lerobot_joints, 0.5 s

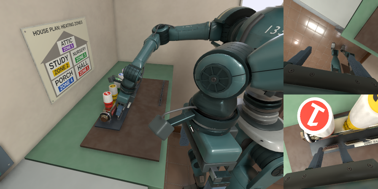R joints 83 26 -106 86 -115 68 -96, 552 -128 71, 31 -9 -95, -27 -96 0, 45. L joints -32 130 28 123 -67 64 -132, 370 270 236, 0 0 -100, 0 -100 0, 110. Torso joints 491. Base. Camera 488 437 520, -6 -84 -54, -100 7 0
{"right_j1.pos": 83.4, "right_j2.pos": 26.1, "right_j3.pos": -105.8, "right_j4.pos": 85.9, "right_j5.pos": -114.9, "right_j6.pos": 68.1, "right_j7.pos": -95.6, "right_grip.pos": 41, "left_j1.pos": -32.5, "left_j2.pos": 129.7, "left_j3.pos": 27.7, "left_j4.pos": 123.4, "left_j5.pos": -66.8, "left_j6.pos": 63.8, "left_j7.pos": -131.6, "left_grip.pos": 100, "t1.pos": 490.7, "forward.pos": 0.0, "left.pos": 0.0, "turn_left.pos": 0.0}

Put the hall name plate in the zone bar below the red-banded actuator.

{"right_j1.pos": 81.5, "right_j2.pos": 25.5, "right_j3.pos": -106.6, "right_j4.pos": 84.6, "right_j5.pos": -116.4, "right_j6.pos": 66.5, "right_j7.pos": -95.0, "right_grip.pos": 32, "left_j1.pos": -32.5, "left_j2.pos": 129.7, "left_j3.pos": 27.7, "left_j4.pos": 123.4, "left_j5.pos": -66.8, "left_j6.pos": 63.8, "left_j7.pos": -131.6, "left_grip.pos": 100, "t1.pos": 490.7, "forward.pos": 0.0, "left.pos": -0.1, "turn_left.pos": 0.0}
